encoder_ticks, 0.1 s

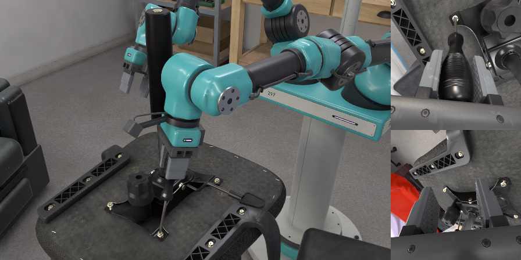R joints -2 34 109 -69 21 -18, 713 -260 973, 48 -1 -88, -86 21 -47, 49. L joints -8 75 18 160 -76 -20, 877 53 962, 23 -4 -97, -47 -88 -7, 34. Camera 1319 519 1450, -63 -57 -53, -67 74 0
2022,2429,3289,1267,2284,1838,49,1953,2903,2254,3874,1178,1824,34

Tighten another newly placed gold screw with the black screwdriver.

2022,2430,3288,1268,2284,1838,49,1954,2903,2255,3872,1179,1513,0
